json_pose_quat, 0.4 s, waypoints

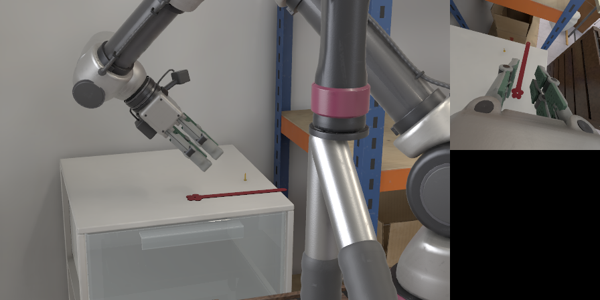R 720 152 89, -3 -70 -72, -100 6 -1, 34. Camera -543 482 503, 92 -27 -30, -28 -96 0
{"arm": {"position": [0.720, 0.152, 0.089], "rotation": [0.270, 0.635, -0.675, 0.263], "gripper": 0.034}}

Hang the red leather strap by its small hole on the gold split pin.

{"arm": {"position": [0.720, 0.142, 0.028], "rotation": [0.268, 0.640, -0.669, 0.266]}}
